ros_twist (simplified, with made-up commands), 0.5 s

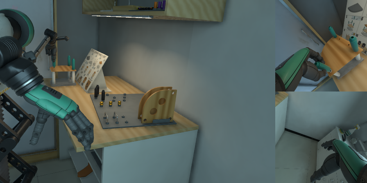R 401 -548 1035, 0 0 -100, 100 0 0, 96, tips 15 -12 123, 21 106 124, 4 106 125, -13 107 122, -28 104 102. L 117 675 1000, -1 5 -100, 23 -97 -5, 15, tips 15 -30 124, 23 -61 125, 6 -59 125, -10 -43 56, -22 -42 51. Base. Camera 494 -1023 1303, 14 95 -29, 99 -12 8

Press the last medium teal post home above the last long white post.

right_twist: {linear: {x: 0.000, y: 0.000, z: 0.000}, angular: {x: 0.00, y: 0.00, z: 0.00}}
right_gripper: {position: 0.096}
right_thumb: {thumb_x: 0.000, thumb_y: 0.000, thumb_z: 0.000}
right_index: {index_x: 0.000, index_y: 0.000, index_z: 0.000}
right_middle: {middle_x: 0.000, middle_y: 0.000, middle_z: 0.000}
right_ring: {ring_x: 0.000, ring_y: 0.000, ring_z: 0.000}
right_little: {little_x: 0.000, little_y: 0.000, little_z: 0.000}
left_twist: {linear: {x: -0.007, y: 0.004, z: -0.037}, angular: {x: -0.05, y: -0.01, z: 0.00}}
left_gripper: {position: 0.000}
left_thumb: {thumb_x: 0.000, thumb_y: 0.000, thumb_z: 0.000}
left_index: {index_x: 0.000, index_y: 0.000, index_z: 0.000}
left_middle: {middle_x: 0.000, middle_y: 0.000, middle_z: 0.000}
left_ring: {ring_x: 0.000, ring_y: 0.000, ring_z: 0.000}
left_little: {little_x: 0.000, little_y: 0.000, little_z: 0.000}
cmd_vel: {linear: {x: 0.000, y: 0.000}, angular: {z: 0.000}}
